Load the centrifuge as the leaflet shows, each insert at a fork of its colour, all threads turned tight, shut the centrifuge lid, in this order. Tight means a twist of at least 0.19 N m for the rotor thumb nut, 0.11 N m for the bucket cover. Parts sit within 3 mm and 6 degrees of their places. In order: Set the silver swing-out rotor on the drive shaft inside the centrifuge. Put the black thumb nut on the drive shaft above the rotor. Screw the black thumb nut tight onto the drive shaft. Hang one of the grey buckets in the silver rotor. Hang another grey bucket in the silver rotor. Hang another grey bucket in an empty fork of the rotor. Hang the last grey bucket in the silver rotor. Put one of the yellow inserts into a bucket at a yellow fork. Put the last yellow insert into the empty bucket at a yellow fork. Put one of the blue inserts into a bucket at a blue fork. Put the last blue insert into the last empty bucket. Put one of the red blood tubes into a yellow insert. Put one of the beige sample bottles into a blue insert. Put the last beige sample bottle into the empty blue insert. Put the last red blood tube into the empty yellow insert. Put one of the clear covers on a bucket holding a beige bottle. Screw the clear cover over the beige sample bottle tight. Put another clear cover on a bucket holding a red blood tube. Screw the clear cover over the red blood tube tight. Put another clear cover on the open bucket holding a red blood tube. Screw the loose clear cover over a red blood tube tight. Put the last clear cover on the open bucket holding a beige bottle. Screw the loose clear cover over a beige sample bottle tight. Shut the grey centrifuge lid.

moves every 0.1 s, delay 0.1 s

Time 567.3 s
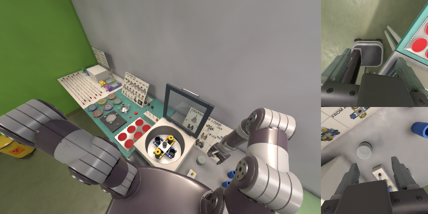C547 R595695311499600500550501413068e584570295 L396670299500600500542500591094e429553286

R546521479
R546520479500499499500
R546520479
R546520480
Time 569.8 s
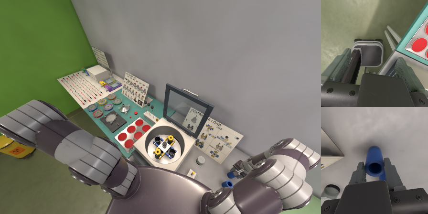C547 R635720294500600500552500414040e617597283 L396670300500600500542500591094e429553286

hold
hold
hold
R500491500
R498482501
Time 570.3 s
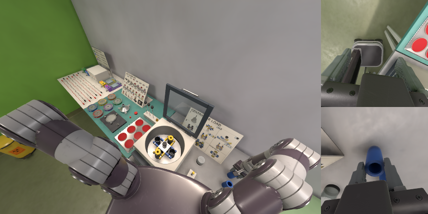C547 R635720294500600500552500414040e617597283 L396670300500600500542500591094e429553286

R487475503
R475470506
R464468509
R457468511
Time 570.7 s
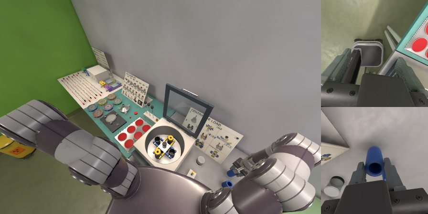C547 R629710296501600500552500414040e612586284 L396670300500600500542500591094e428553286

R454469511
R454470511500499501500
R454471512
R454471512
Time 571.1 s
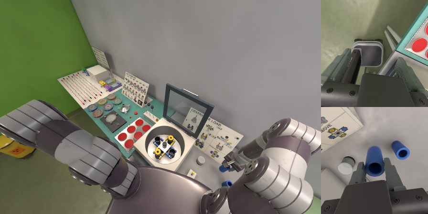C547 R610697301501600500552500415040e598572288 L396670299500600500542500591094e429553286

R453472512
R453473513
R453473513
R453474513
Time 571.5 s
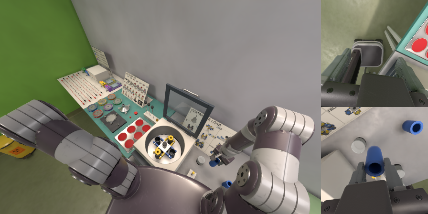C547 R590684306501600500552500415040e580560290 L396670299500600500542500591094e429553286

R452474513
R452475513
R451477513
R450479514500500501500
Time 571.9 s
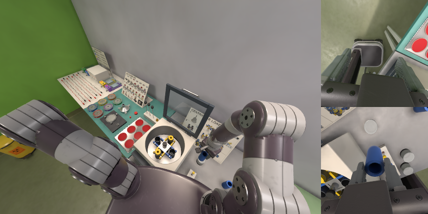C547 R569673312501600500552500415040e564552286 L397670299500600500542500591094e429553286

R449484516
R449490517500499501500
R449499516
R449508515
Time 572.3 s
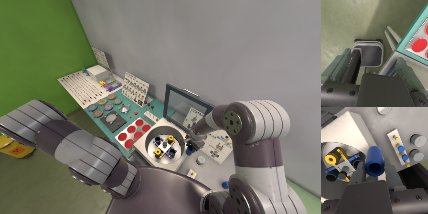C547 R547666319501600500553499415040e551549285 L397670300500600500542500591094e429553286

R455519513
R464527510
R478526506
R490520503
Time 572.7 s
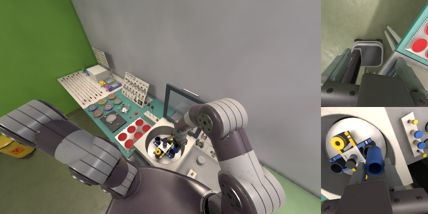C548 R527674324501600500553499415040e539557292 L397670299500600500542500591094e430553285

R497510500
R500503499
hold
hold
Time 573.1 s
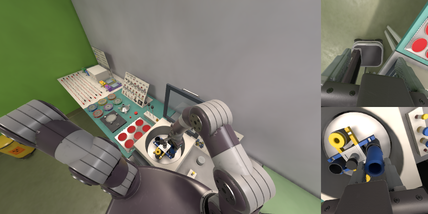C548 R524679325500600500553500415040e536561295 L397670299500600500542500591094e430553285

R500504500
R499508500
R500511500500500501500
R501512500
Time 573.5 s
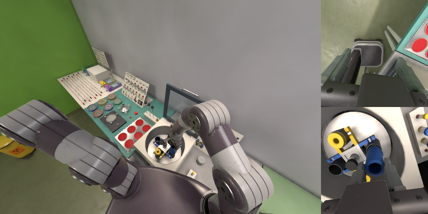C548 R524681325500600500553500415040e536562296 L397670299500600500542500591094e429553285

R501515500
R501518499
R501520499
R500521499
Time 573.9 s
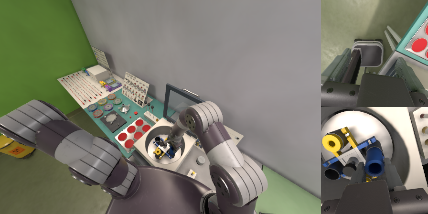C548 R524689325499600500553500415040e534567300 L397670299500600500542500591094e429553285

R500521499
R501519499
R501514499
R501509500
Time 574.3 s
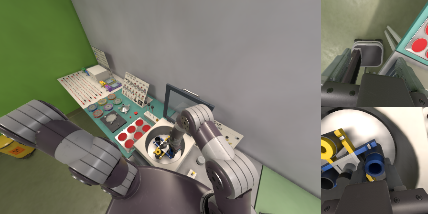C548 R524698325499600500553500415040e533575304 L397670299500600500542500591094e430553285

R501504500
hold
hold
R501500499500500500513
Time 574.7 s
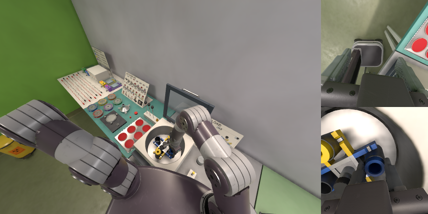C547 R524700325499600500553500415040e532577306 L397670299500600500542500591094e429553286

hold
hold
hold
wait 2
R501492499
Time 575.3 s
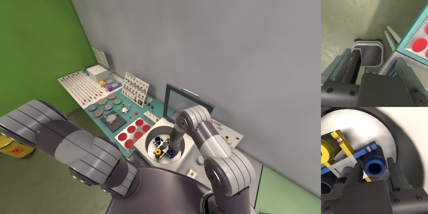C548 R524701325499600500553500415053e532577306 L397670299500600500542500591094e430553285

R501482499500500499500
R505471499
R511464497500500500515
R522468492
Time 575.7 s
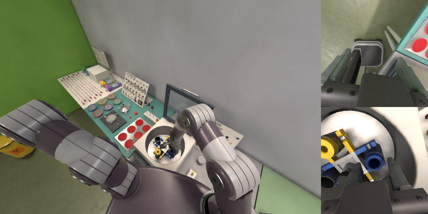C548 R525693325500600500553500415053e534571302 L397670299500600500542500591094e430553285

R532476488
R541487482500499500500
R547497477
R549503474500499499500
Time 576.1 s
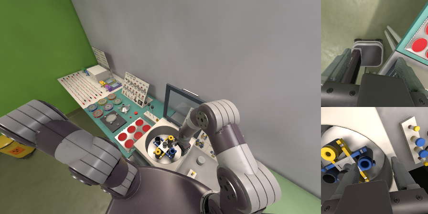C547 R537683320499600500554501416068e544561296 L397670299500600500542500591094e430553286

R548506473499498499500
R547508473
R548510474500499500500e536506495
R548510474500498500500e538508488 Le499499500
